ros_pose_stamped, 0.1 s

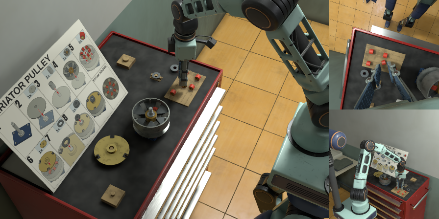R 476 -67 54, 0 1 -100, -52 85 1, 24. Base. Camera 89 809 1085, 29 -55 -78, -89 -46 0
pose: {position: {x: 0.4759, y: -0.0672, z: 0.0542}, orientation: {x: -0.271, y: 0.963, z: 0.003, w: 0.002}}
gripper: {position: 0.0241}
base: {forward: 0.0000, left: 0.0000, turn_left: 0.000}

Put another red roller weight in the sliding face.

pose: {position: {x: 0.4759, y: -0.0672, z: 0.0492}, orientation: {x: -0.275, y: 0.962, z: 0.003, w: 0.002}}
base: {forward: -0.0001, left: 0.0002, turn_left: 0.000}
